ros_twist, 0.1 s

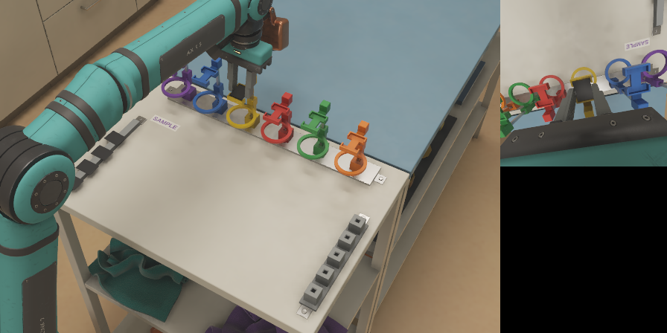R 726 197 152, -9 -1 -100, -36 93 3, 30. Camera 101 -671 1089, 40 54 -74, 80 -60 -1

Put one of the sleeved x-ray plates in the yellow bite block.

twist: {linear: {x: -0.004, y: -0.005, z: -0.005}, angular: {x: 0.08, y: -0.35, z: -0.01}}
gripper: {position: 0.027}
